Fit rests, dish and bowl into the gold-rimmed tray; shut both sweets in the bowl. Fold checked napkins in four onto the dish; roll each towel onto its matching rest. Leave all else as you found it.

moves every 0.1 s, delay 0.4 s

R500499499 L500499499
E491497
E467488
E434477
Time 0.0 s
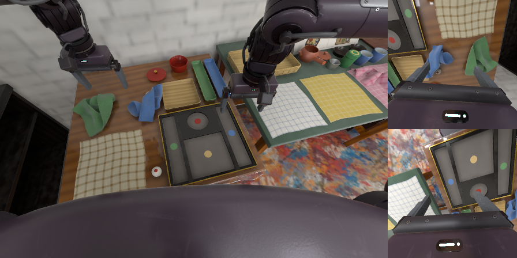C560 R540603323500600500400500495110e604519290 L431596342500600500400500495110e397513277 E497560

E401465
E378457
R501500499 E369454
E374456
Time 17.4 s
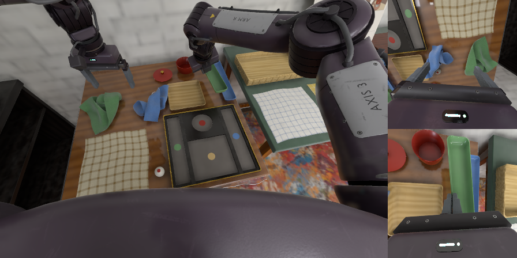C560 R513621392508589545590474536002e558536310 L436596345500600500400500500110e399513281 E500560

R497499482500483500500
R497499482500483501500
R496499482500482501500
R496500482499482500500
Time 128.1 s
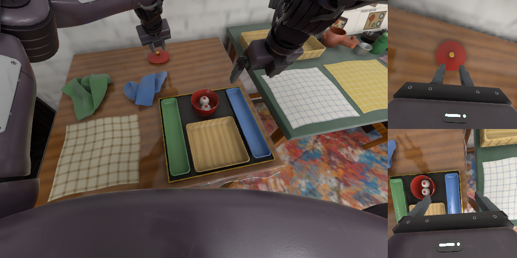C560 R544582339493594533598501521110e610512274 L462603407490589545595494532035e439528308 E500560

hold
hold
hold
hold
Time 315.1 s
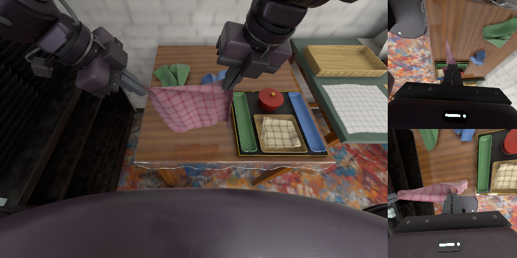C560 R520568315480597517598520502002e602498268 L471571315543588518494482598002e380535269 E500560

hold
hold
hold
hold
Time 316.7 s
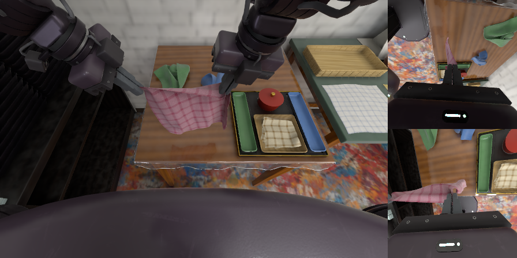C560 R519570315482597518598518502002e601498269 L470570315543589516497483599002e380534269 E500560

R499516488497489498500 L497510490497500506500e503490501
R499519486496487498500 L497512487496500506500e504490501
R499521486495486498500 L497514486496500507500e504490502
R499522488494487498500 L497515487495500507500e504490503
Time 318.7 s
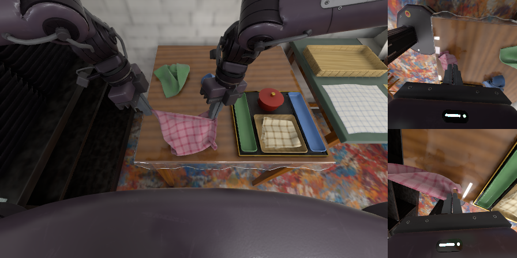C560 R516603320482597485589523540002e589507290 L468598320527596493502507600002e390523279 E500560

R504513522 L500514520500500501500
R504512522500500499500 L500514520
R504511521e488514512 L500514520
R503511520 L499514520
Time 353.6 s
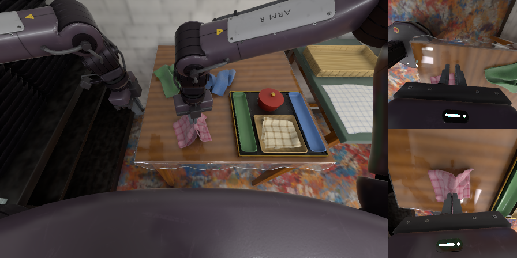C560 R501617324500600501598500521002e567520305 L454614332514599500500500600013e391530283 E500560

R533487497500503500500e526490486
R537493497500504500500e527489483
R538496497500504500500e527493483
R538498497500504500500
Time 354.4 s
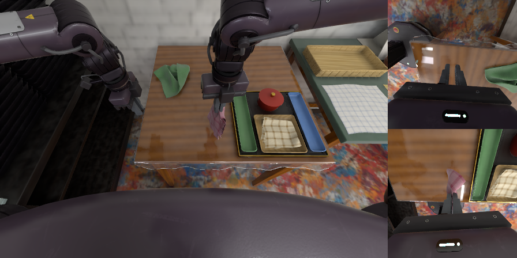C560 R523600323500600500599500511002e586508292 L454614332514599500500500600013e391530283 E500560

R538498497500504500500e524504481
R538499498500503500500
R537501498500502499500
R538504498500502499500
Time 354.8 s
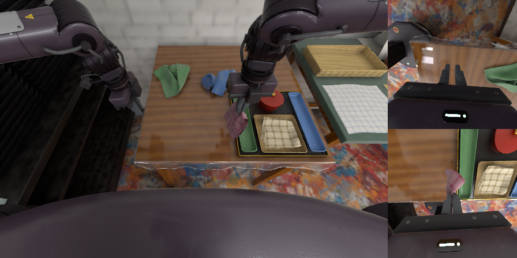C560 R539599322500600500600500506002e599510285 L454614332514599500500500600013e390530283 E500560

R536505498
R529504498500501500500
R519502499 L500499499
R509500499
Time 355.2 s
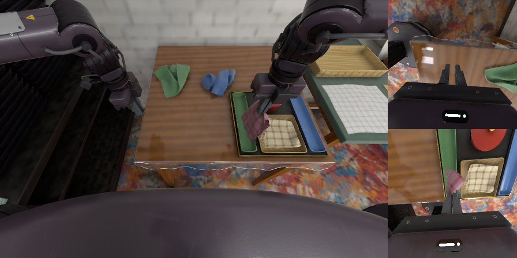C560 R556600321500600500600500502002e610513276 L454614332514599500500500600013e390530283 E500560

R502500499
hold
hold
R500499499
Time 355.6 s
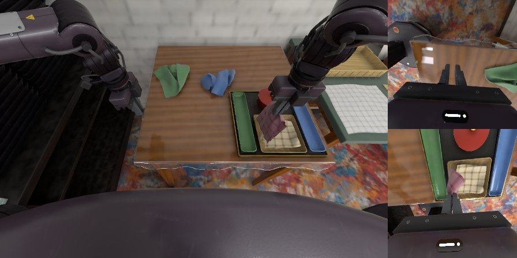C560 R567601321500600500600500500002e617518269 L454614332514599500500500600013e390530283 E500560

hold
hold
hold
hold
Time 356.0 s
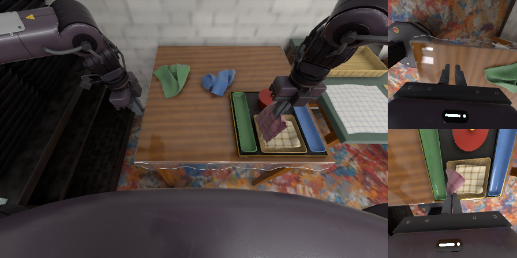C560 R567601321500600500600500500002e618518269 L454614332514599500500500600013e390530283 E500560

hold
R502503499500502500500
R505507499500504500500
R508512499500504500500e503503498
R510514499500504501500
R510514499500503503500
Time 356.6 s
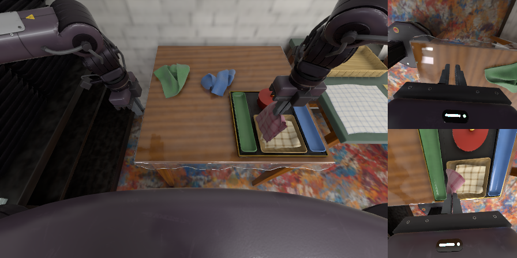C560 R568602321500600500600500499002e618519269 L454614332514599500500500600013e390530283 E500560

R510515499501501505500
R511514498501500508500
R512511499500499510500
R513510499500499510500
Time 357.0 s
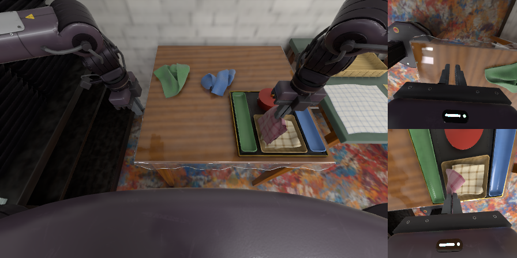C560 R571607321499600500600501494002e620520268 L454614332514599500500500600013e390530283 E500560

R513510499500499510500e512526485
R512511499501499509500e510526486
R512512499501499509500e507520487
R512511499500499509500e506518489
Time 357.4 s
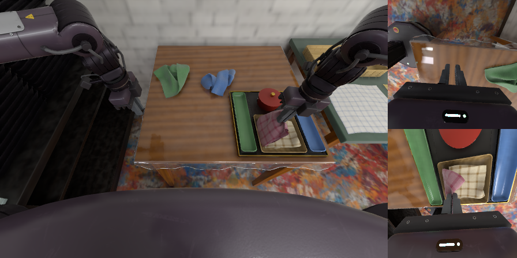C560 R576613321486599500599514495002e625529262 L454614332514599500500500600013e390530283 E500560

R512511499500500509500e504516491
R511512499501500508500e502511492
R511511499501499508500e502510494
R511511499501499509500e501510495
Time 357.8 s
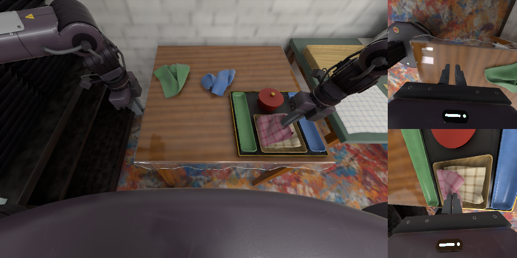C560 R582618321472596500596528496002e630539254 L454614332514599500500500600013e390530283 E500560

R512512499500499509500
R512511500500499508500
R512511500501500507500
R512511499501500507500
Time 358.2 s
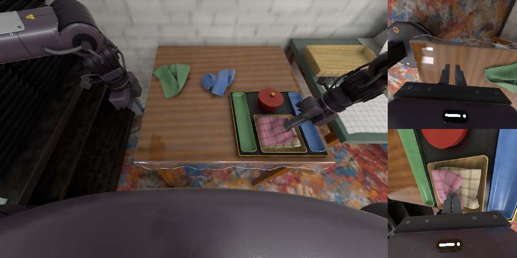C560 R588624321458591500591542498002e632547249 L454614332514599500500500600013e390530283 E500560

R512510499501499506500
R509508499501499505500
R506505499500499503500
hold
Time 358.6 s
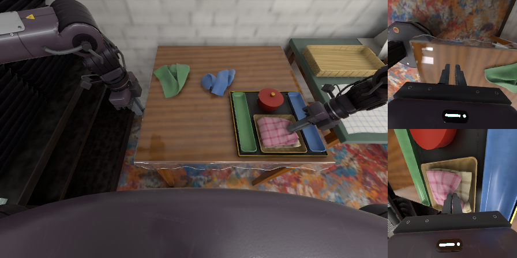C560 R592629321449586500586551498002e632548248 L454614332514599500500500600013e390530283 E500560

R500500499500500500500
R499499499
hold
hold
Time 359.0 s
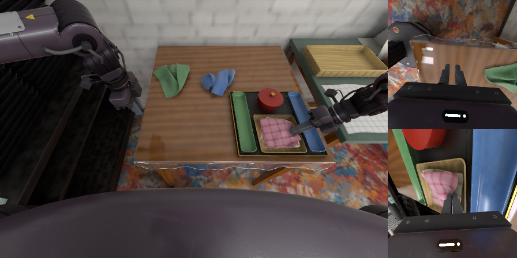C560 R596632321443582500582557500002e632548250 L454614332514599500500500600013e390530283 E500560

hold
hold
R498499499
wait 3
R500499499500500500512
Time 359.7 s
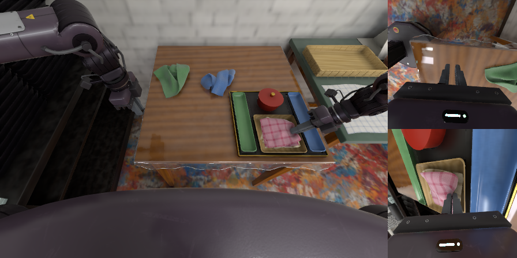C560 R596633321443582500582557500002e632548250 L454614332514599500500500600013e390530283 E500560

hold
R499499499
hold
hold
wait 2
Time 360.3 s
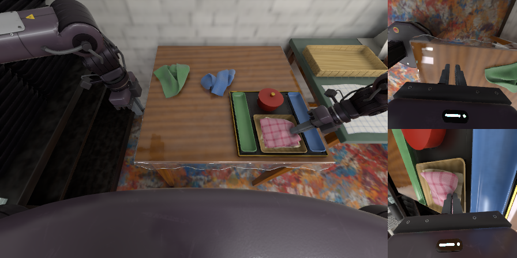C560 R596633321443582500582557500002e632548250 L454614332514599500500500600013e390530283 E500560

hold
R502494499
R506489499
R509484499501500499500
R510480499500500497500
R508478500500500494500
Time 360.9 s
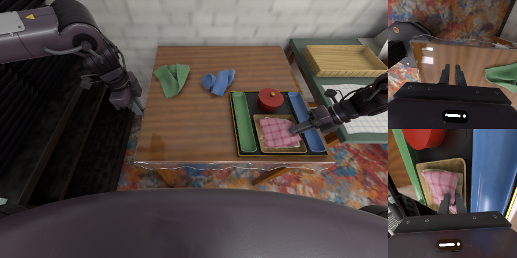C560 R596633321443582500582557500014e632548250 L454614332514599500500500600013e390530283 E500560

R505478500500500492500
R499478501500500491500
R493479503500500491500
R488481504499500491500
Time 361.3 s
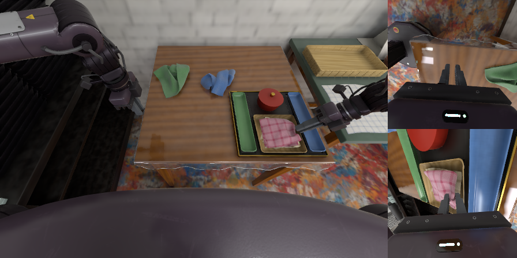C560 R600626321445583500583555500014e632548248 L454614332514599500500500600013e390530283 E500560

R487482504499500490500e497486511
R487482504500499490500e496482512
R488482504500500490500e495480513
R490486502500500492500e495482511
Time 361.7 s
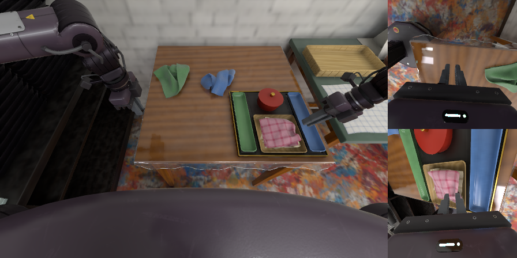C560 R600617322456590501590544500014e632547248 L454614332514599500500500600013e390530283 E500560

R493491501500500495500e496487508
R497495500
hold
hold
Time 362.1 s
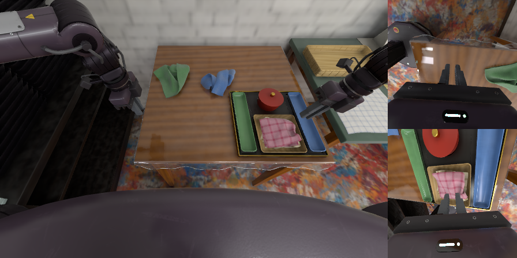C560 R595609324470595500595530500014e631540252 L454614332514599500500500600013e390530283 E500560

hold
L503500507500502501537
L506501515500504502500
L510502524501505502500
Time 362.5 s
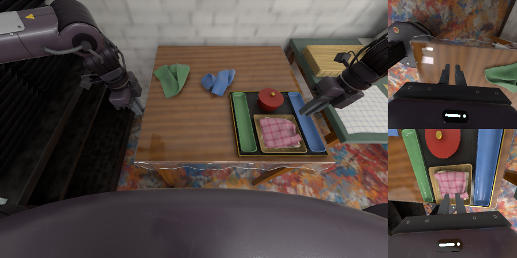C560 R593607325474597500597526500014e630537253 L454614332514599500500500600013e390530283 E500560

L512502529501507502500
R499499499 L513502531501508502500
L513502531501507503500
L513502531502507503500
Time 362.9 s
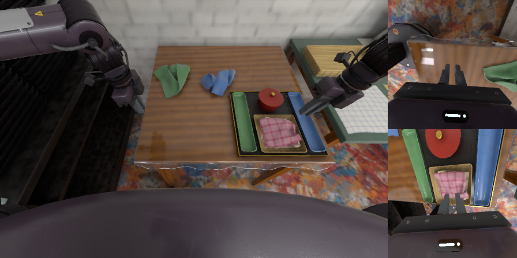C560 R593607325474597500597526500014e630537254 L455614336512599500503500600013e394530287 E500560

L513502531502508503500e536497519
L512504531501508502500e539498518
L513507531501507502500e541504518
L513511529501507503500
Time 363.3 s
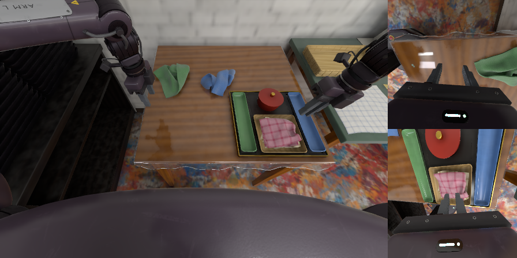C560 R593607325474597500597526500014e630537253 L461615349509600499514500599050e406529296 E500560

L513515527501507503500
L512517526501507502500
L511520524501506502500
L508525516501504502500
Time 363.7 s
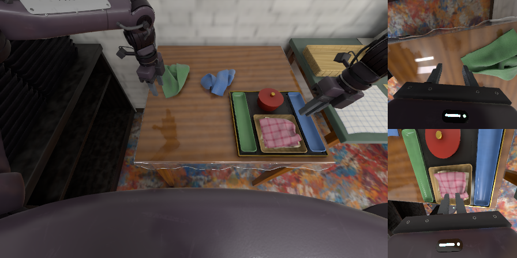C560 R593607325474597500597526500014e630537253 L467618363505600500526499597050e422528304 E500560

L504529508501503501500
L500525502
L499518499
L499509498
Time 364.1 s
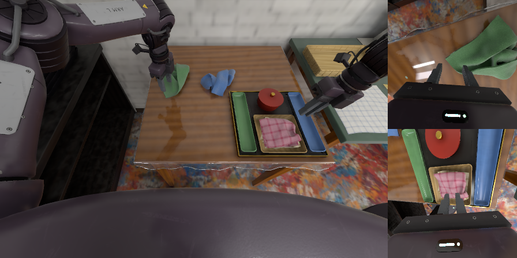C560 R593607324474597500597526500014e630537253 L472626375501600499535500593050e440536310 E500560

hold
hold
hold
hold
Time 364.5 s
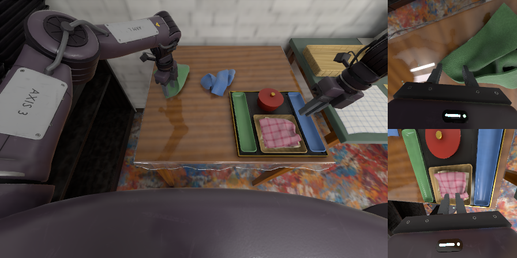C560 R593607324474597500597526500014e630537253 L474637378500600500538500593050e446543311 E500560

hold
L498499498
hold
L498499498
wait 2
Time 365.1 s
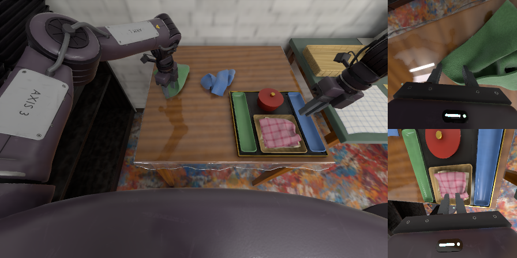C560 R593607324474597500597526500014e630537253 L474637378500600500538500593050e445544311 E500560

hold
L499501498
L499503498
L499504499
L499504499
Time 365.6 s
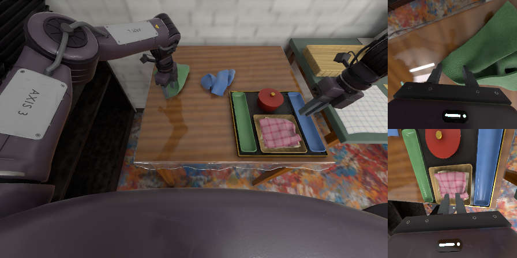C560 R593607324474597500597526500014e630537253 L473637378500600500538500593050e445543311 E500560

L499504498
hold
L499503498
hold
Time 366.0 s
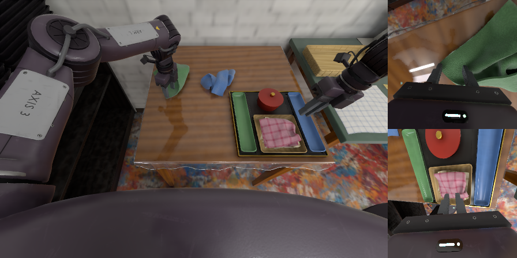C560 R593607324474597500597526500014e630537253 L473638378500600500538500593050e445544311 E500560

hold
L499502498
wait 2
L499502498500500500495
hold
L499503498
hold
L499502498499500500495
hold
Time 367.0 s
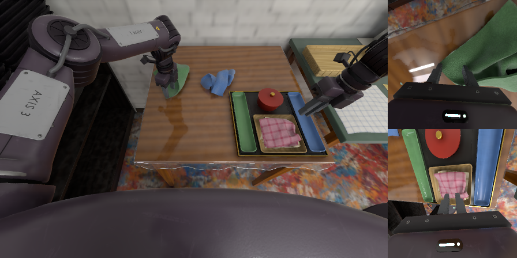C560 R593607325474597500597526500014e630537254 L473638378500600500538500593050e445544311 E500560

L499503497500500500495
hold
L498503497500500500495
hold
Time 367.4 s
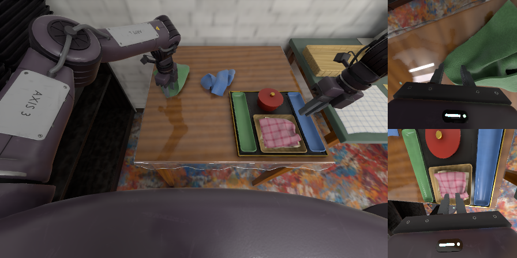C560 R593607325474597500597526500014e630537254 L473638378500600500538500593040e446545311 E500560

L499503498499500500495
hold
hold
hold
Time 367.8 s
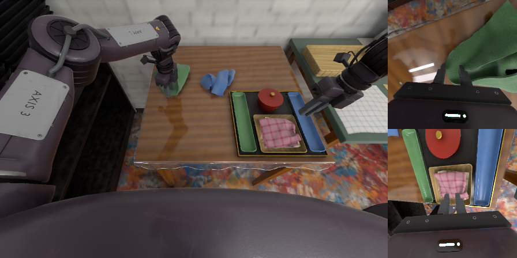C560 R593607325474597500597526500014e630537253 L473638378500600501538499593031e445544311 E500560

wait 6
L499502497500500500495
L499503497
hold
L499503497500500500495
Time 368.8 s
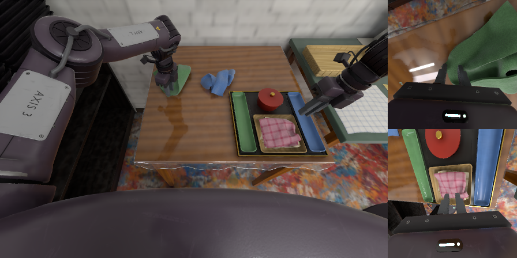C560 R593607325474597500597526500014e630537254 L473638378500600500538500593026e446545311 E500560

hold
L499503497499500500495
hold
L499503498500500500496
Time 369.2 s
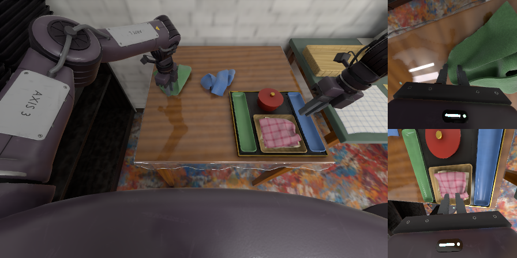C560 R593607325474597500597526500014e630537254 L473638378500600500538500593017e445545311 E500560

hold
L499503497500500500497
hold
L499504498499500500497
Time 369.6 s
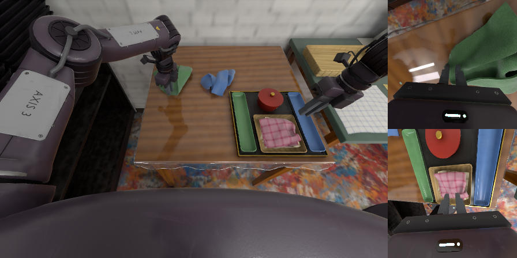C560 R593607325474597500597526500014e630537253 L473638378500600500537500593011e445545311 E500560

hold
L498503497500501500497
hold
hold
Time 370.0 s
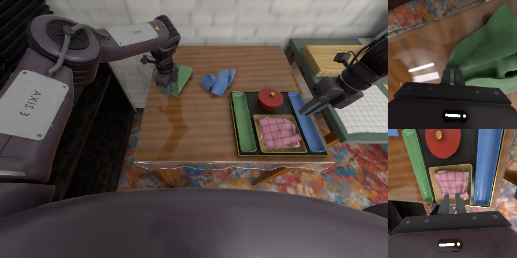C560 R593607325474597500597526500014e630537254 L473638378500600501537499593002e445544311 E500560

hold
hold
hold
hold
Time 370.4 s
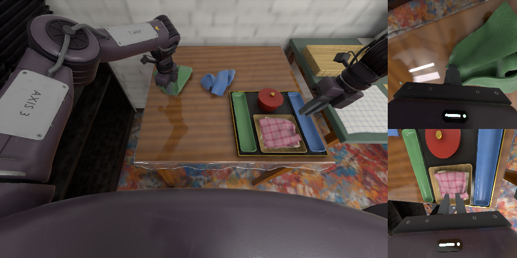C560 R593607325474597500597526500014e629537254 L473638378500600501538499592000e445544311 E500560

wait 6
L499494498
L499490498
L499492498
hold
hold
hold
hold
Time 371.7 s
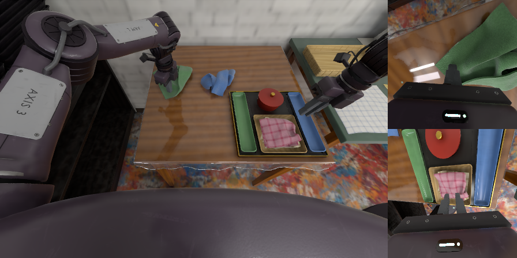C560 R593607324474597500597526500014e630537253 L473636378500600500538500592000e445543311 E500560

L499494499500500500540
L499489499500500500540
L499487499501500500540
L499488498500500500540
L499493498500500500540
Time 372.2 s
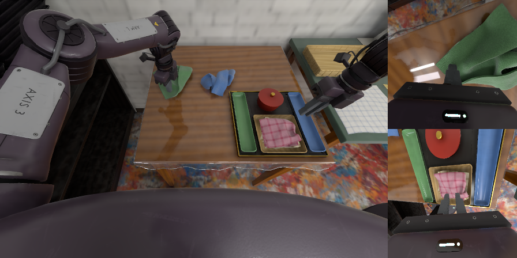C560 R593607324474597500597526500014e630537253 L473635378500600500538500592000e444543311 E500560

L500497499500500500540
L499499498500500500531
L499500498
hold
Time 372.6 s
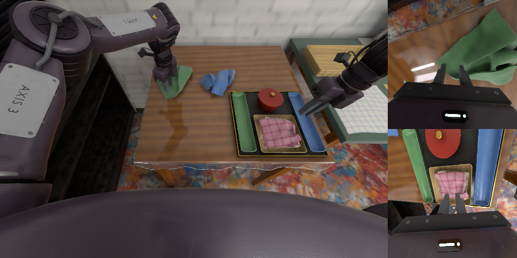C560 R593607324474597500597526500014e630537253 L473630378500600500538500592038e444540311 E500560

hold
hold
L500499498500496499465
L501498497500491499500
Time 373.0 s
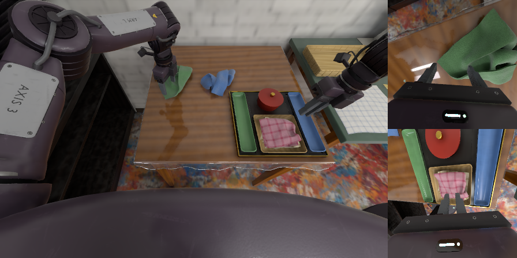C560 R593607324474597500597526500014e630537253 L473630378500600500538500592076e444539310 E500560

L501497497500486500500
L501497496500484500500
L502497496500483500500
L501497496500482500500
L502497496500482500500
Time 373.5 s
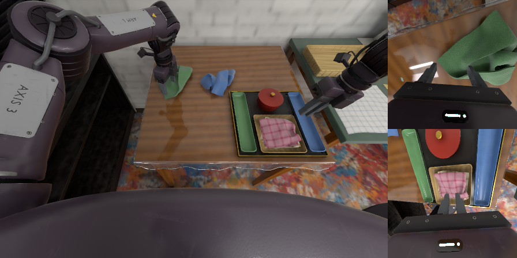C560 R593607324474597500597526500014e630537253 L474630378501600500532499595072e444540310 E500560

L502498496500482500500
L502497496500482500500
L501497496500482500500
L501497497500482500500e504499500
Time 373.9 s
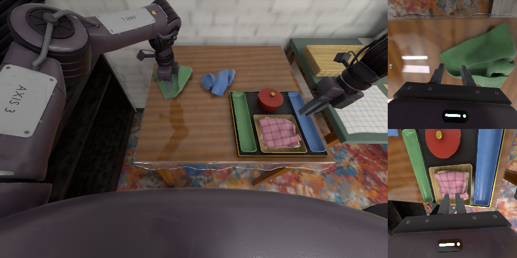C560 R593607324474597500597526500014e630537253 L475629377500600501506499600041e443541311 E500560

L502497496500482500500
L503496496500483500500
L502497496500483500500e504500500
L501498497500482500500e505495499
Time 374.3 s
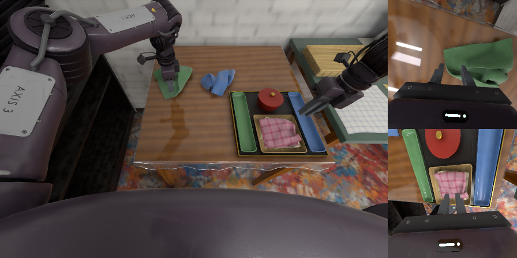C560 R593607324474597500597526500014e630537253 L476628376500600500479500598041e443542311 E500560

L502499497500482500500
L502503497500482499500
L502506497500482499500
L501507497500483500500e506505501
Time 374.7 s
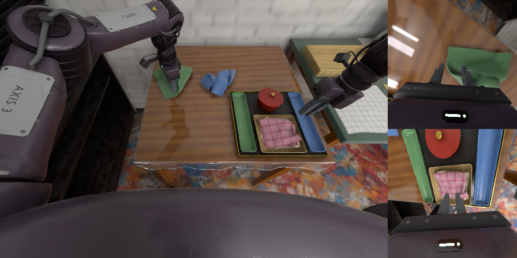C560 R593607324474597500597526500014e630537253 L477627375500600500453500588041e443540311 E500560

L502508498500484500500e507505501
L501513498500488500500e507508501
L500519498500493500500e506515502
L500518498e505514502
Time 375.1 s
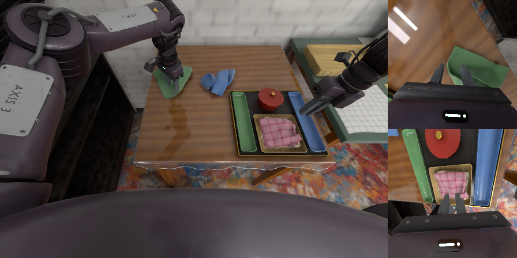C560 R593607324474597500597526500014e630537253 L478628374500600500431500572041e443541311 E500560

L499513498
L499506498
hold
hold
